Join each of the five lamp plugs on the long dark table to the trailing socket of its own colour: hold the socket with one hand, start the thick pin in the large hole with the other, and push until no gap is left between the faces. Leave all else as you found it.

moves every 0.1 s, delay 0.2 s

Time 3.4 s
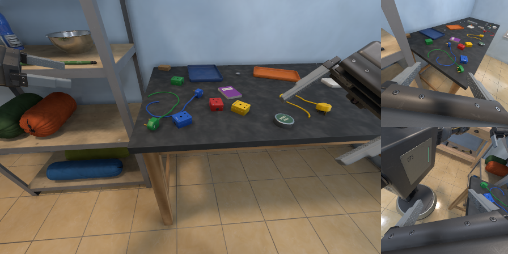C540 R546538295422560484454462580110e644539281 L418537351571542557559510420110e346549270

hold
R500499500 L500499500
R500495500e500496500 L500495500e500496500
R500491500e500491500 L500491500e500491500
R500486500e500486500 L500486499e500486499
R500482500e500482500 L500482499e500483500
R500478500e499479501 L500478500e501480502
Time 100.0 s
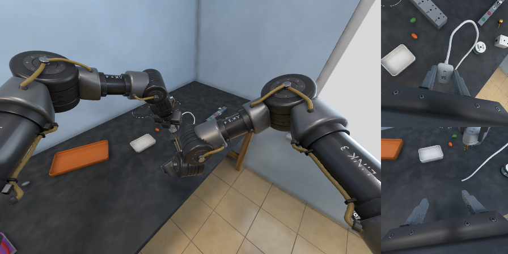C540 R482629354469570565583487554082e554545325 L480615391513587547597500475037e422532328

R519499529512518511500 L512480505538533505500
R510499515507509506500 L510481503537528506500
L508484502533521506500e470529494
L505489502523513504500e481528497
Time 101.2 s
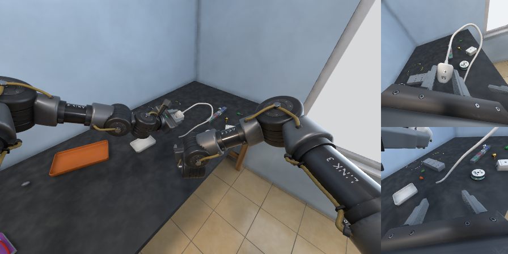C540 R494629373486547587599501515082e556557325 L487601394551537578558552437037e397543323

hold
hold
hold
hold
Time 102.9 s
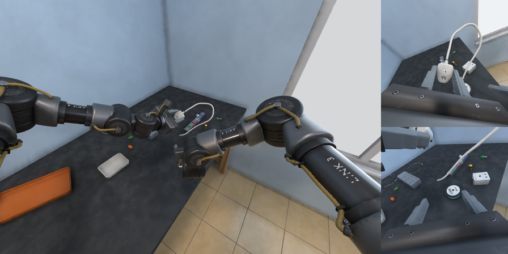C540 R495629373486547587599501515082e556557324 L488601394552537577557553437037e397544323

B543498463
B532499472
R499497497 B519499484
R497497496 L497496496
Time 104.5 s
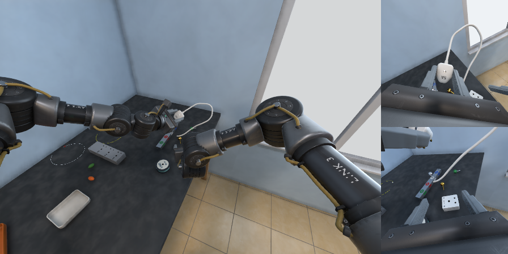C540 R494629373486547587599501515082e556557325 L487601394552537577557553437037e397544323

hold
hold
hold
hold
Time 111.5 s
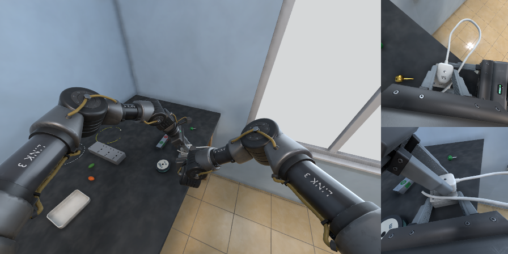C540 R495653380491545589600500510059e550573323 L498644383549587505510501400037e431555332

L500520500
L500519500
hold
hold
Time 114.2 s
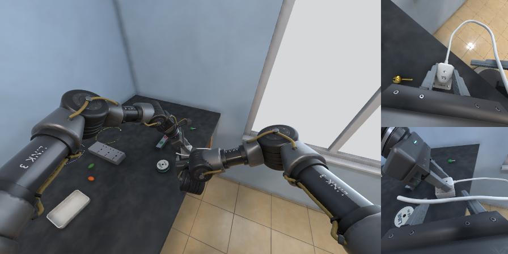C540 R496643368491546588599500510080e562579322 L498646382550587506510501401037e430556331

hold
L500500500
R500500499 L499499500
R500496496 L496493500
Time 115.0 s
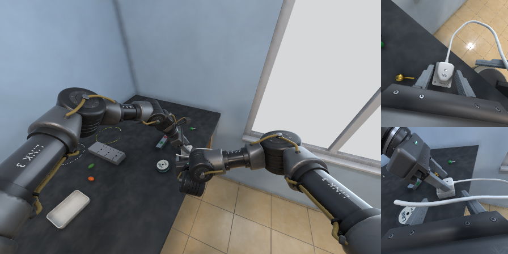C540 R497641365491546588599500510080e565583321 L497643382550587506510501401053e428554331

R503468486e507563464 L485451498
R504473489e505543472 L485443498
R503483494e503520486 L486442498
R501493497e500506496 L488449498
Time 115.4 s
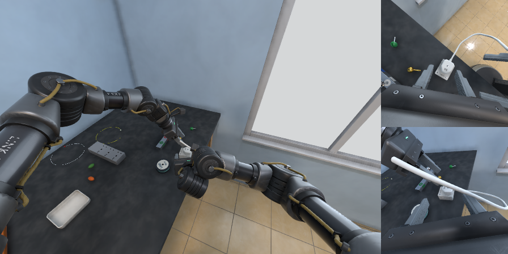C540 R497629359491547588599500510080e569607309 L491628382550587506510501401053e420542329

L492467499
L497484500
L499495500
hold
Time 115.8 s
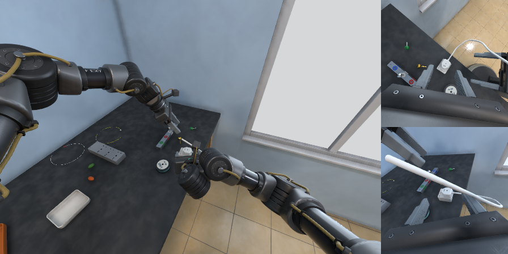C540 R497624358491546588599500510080e569613305 L486608381550586506510501401053e415529326

hold
hold
hold
hold
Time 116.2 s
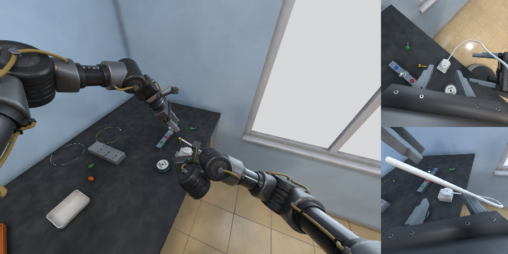C540 R497624357491546588599500510080e569612305 L486607381550587506510501401053e415528325

Re508494504
Re514489507
Re515486508
Re514486508
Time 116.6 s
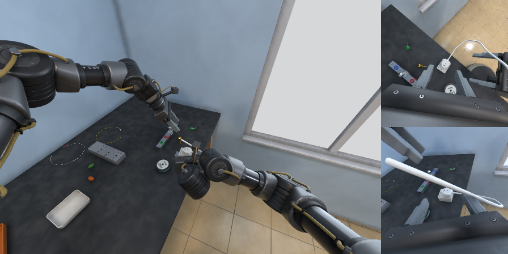C540 R497624357491546588600500510080e570612306 L486607381550587506510501401053e415528326

Re513486508
Re511487507
Re509486507
Re508486507
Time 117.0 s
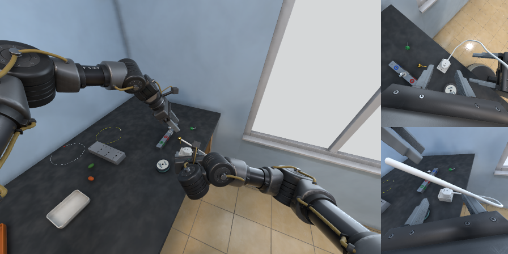C540 R497624357492546588600500510080e576606309 L486607381550587506510501401053e415528326

Re507488506
R500503499498499500500
R500506500494500499500
R501512500489500499500
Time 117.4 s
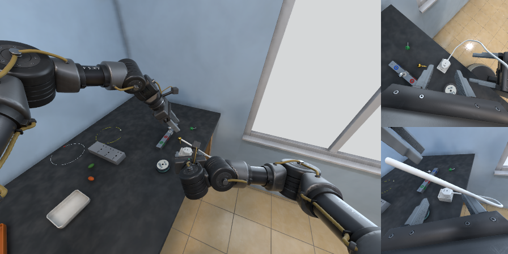C540 R497624358491546588600500510080e579601312 L486607381550587506510501401053e415528326

R502517500485500499500
R504521501483500498500
R504523501482500498500
R504523501481500497500 L500500500
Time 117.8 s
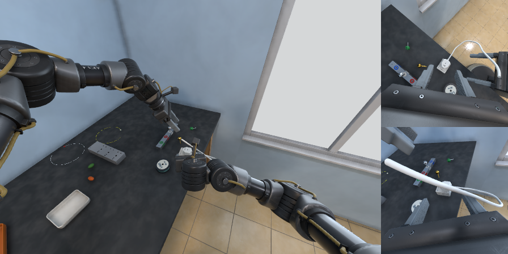C540 R498630358492561579599500510080e576616301 L486607381550587506510501401053e415528326

R504522499482500498500
R504517493485500498500
R504511486489501498500
R503502477496501499500e497507487
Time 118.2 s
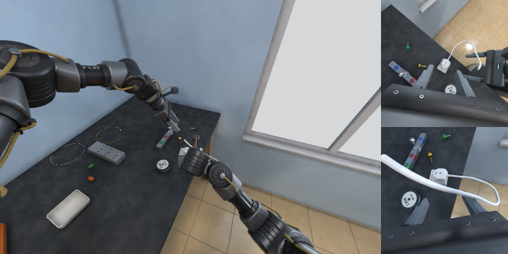C540 R500639358493579561599500511080e559632285 L486607381550587506510501401053e415528326

R503496470501500500500e509509487
R504493465503500500500e514509487
R504493466503500500500
R502494473503500500500
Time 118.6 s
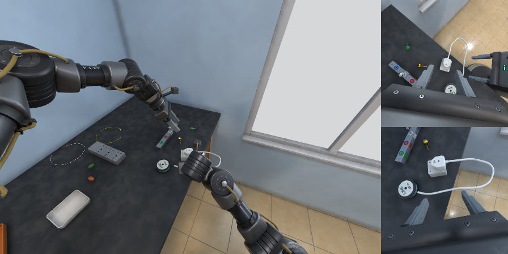C540 R501640348494582557599500510080e555635278 L486607381550587506510501401053e415528326

R501496481502500500500
R501497490
hold
hold
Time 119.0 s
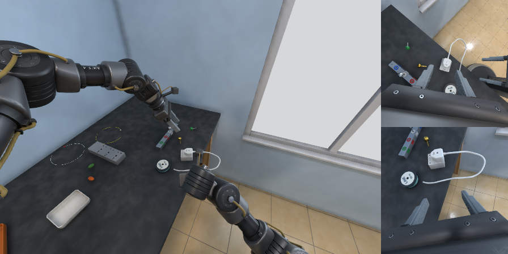C540 R502638338494580560599500510080e560638274 L486607381550587506510501401053e415528326

hold
hold
hold
hold
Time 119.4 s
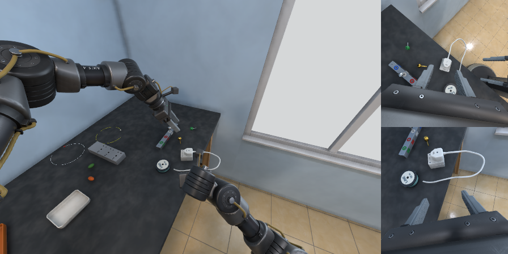C540 R502637337494580559599500510080e560638274 L486607381550587506510501401053e415528326

hold
hold
hold
hold
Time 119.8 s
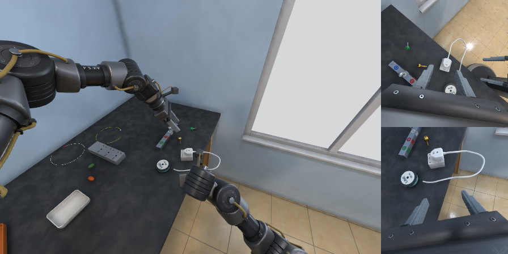C540 R502637337494580559599500510080e560638274 L486607381550587506510501401053e415528326

done
